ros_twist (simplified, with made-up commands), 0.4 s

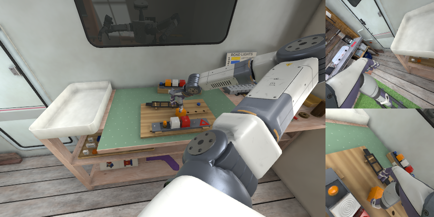R 328 -619 97, 0 0 -100, 83 -55 0, 63, tips 15 7 124, 24 86 125, 7 86 125, -10 40 66, -21 39 60. L 625 2 258, 0 0 -100, -100 0 0, 96, tips 15 12 123, 21 -106 124, 4 -106 125, -13 -107 122, -28 -104 102. Base. Head -59 39. Camera 94 -74 553, 40 -67 -63, -86 -52 0

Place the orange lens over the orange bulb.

right_twist: {linear: {x: 0.001, y: -0.005, z: -0.013}, angular: {x: 0.02, y: 0.00, z: 0.02}}
right_gripper: {position: 0.064}
right_thumb: {thumb_x: 0.000, thumb_y: 0.000, thumb_z: 0.000}
right_index: {index_x: 0.000, index_y: 0.000, index_z: 0.000}
right_middle: {middle_x: 0.000, middle_y: 0.000, middle_z: 0.000}
right_ring: {ring_x: 0.000, ring_y: 0.000, ring_z: 0.000}
right_little: {little_x: 0.000, little_y: 0.000, little_z: 0.000}
left_twist: {linear: {x: 0.000, y: 0.000, z: 0.000}, angular: {x: 0.00, y: 0.00, z: 0.00}}
left_gripper: {position: 0.096}
left_thumb: {thumb_x: 0.000, thumb_y: 0.000, thumb_z: 0.000}
left_index: {index_x: 0.000, index_y: 0.000, index_z: 0.000}
left_middle: {middle_x: 0.000, middle_y: 0.000, middle_z: 0.000}
left_ring: {ring_x: 0.000, ring_y: 0.000, ring_z: 0.000}
left_little: {little_x: 0.000, little_y: 0.000, little_z: 0.000}
cmd_vel: {linear: {x: 0.000, y: 0.000}, angular: {z: 0.000}}
head: {pan: 0.00, tilt: 0.00}
